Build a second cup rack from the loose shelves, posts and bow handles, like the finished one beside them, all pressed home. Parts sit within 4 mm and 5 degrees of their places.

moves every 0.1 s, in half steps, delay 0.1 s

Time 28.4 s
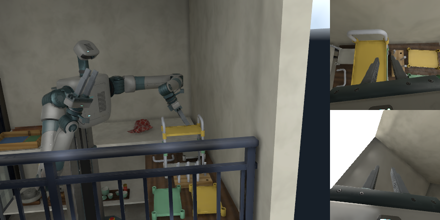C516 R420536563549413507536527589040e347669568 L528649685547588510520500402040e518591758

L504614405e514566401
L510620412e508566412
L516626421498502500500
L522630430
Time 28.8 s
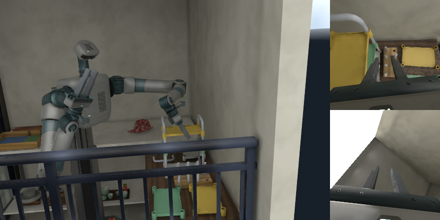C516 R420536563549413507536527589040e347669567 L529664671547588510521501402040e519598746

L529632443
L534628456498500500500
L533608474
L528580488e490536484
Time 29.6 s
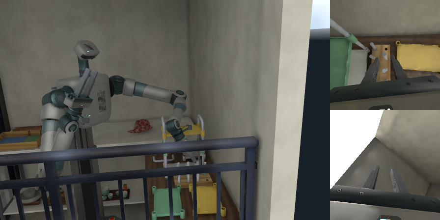C516 R420536563549413507536527589040e347669567 L536695659546588510520500402040e517614733

hold
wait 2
L499500504
hold
hold
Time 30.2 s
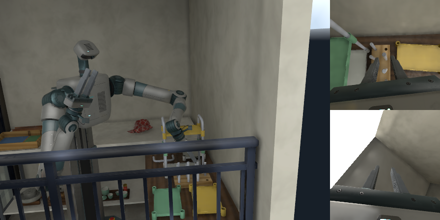C516 R420536563549413507536527589040e347669567 L537695659547588510520500402040e517614734

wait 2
L505506503
L509518506
L522540508
L531560510
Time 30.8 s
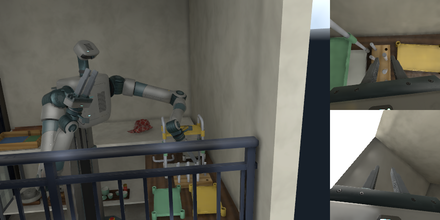C516 R420536563549413507536527589040e347669567 L537697659547588510520500402040e517615734

L537570510
L537568510
L528556508
L522540506
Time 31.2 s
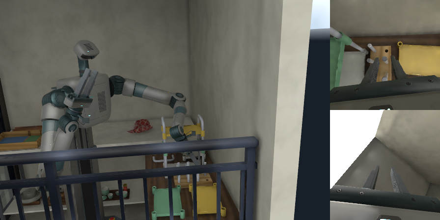C516 R420536563549413507536527589040e347669567 L543707661546588510520500402040e515620734

L511524504
hold
hold
hold
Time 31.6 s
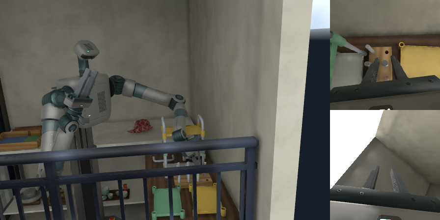C516 R420536563549413507536527589040e347669567 L545712661546588510520500402040e514621734

L500498500500500500460
hold
hold
hold
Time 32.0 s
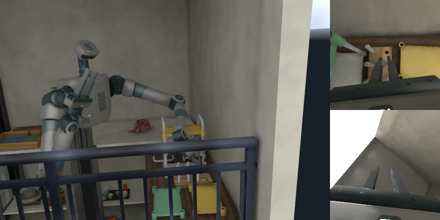C516 R420536563549413507536527589040e347669567 L545712661546588510520500402015e514621734

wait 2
L498480502
L498462502e509476502
L498432502
L498408502
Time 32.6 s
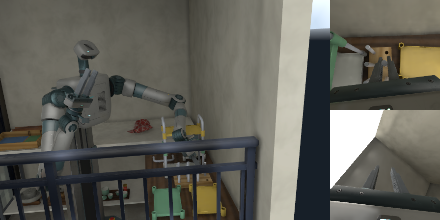C516 R420536563549413507536527589040e347669567 L546709661547588510520500402015e515619735

L506382507
L513366512
L527358521e517422531
L539358530
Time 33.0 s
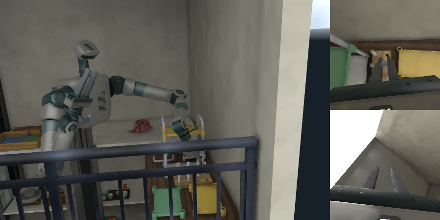C516 R420536563549413507536527589040e347669567 L547691662547588509520500402015e518609739

L550364542
L556368553500498500500
L563376564500494500500
L565382574500492500500
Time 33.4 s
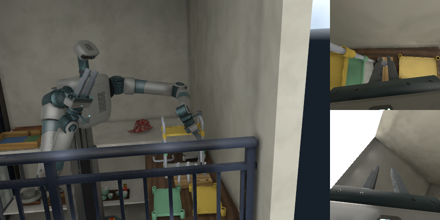C516 R420536563549413507536527589040e347669567 L553673667546588510520500402015e519600745

L565392586500490500500e493440563
L564402599500488500500
L557414615500488500500
L548428627500488500500
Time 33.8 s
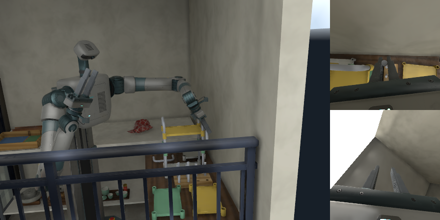C516 R420536563549413507536527589040e347669567 L565654681545588512526500403015e518589758

L532446638500488500500
L517462646502486500500
L499480649502486500500
L488494652502486500500
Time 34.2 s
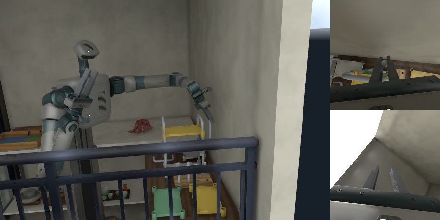C516 R420536563549413507536527589040e347669567 L571646699545588514531500405015e514587771

L477508652500486500500
L471516651500486500500
L464526649500484500500
L462532647500484500500
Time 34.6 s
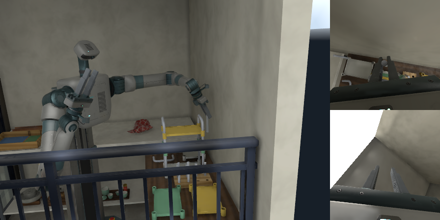C516 R420536563549413507536527589040e347669567 L569647723544588518538500408015e505587789

L461540643502484500500
L463546643500486500500
L467550640500486500500
L475556640500486500500
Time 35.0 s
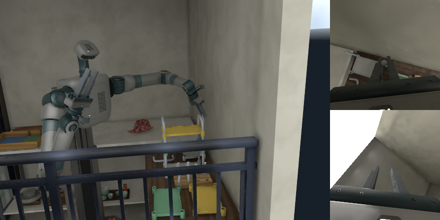C516 R420536563549413507536527589040e347669567 L563654748542588522546500411015e489587808

L487560638500486500500
L498566635502486500500
L508572633502486500500
L509576629500486500500
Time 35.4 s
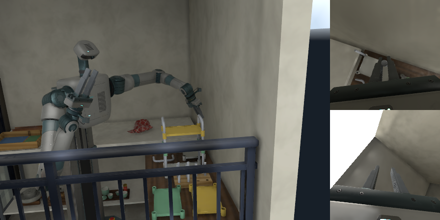C516 R420536563549413507536527589040e347669567 L562664770540588525553500415015e479586817

L492576624500486500500
Re505502503 L464572620500486500500e450494533
L430562611500488500500
L405552600500488500500
